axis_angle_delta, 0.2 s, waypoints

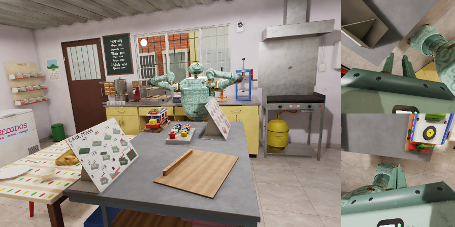R 413 -177 1128, 19 8 -98, 39 -92 0, 1. L 422 221 1134, 1 -1 -100, -84 -54 -1, 24. Base. Camera 2423 549 1413, -91 -34 -21, -34 94 -7

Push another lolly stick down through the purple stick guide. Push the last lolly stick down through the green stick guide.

right position: 0.1 -0.1 -0.1; rotation: 0.93 0.35 0.10 0.1; gripper: 0.0
left position: 0.1 -0.1 0.0; rotation: 0.73 0.68 0.03 0.2
base: -0.1 0.1 0.6
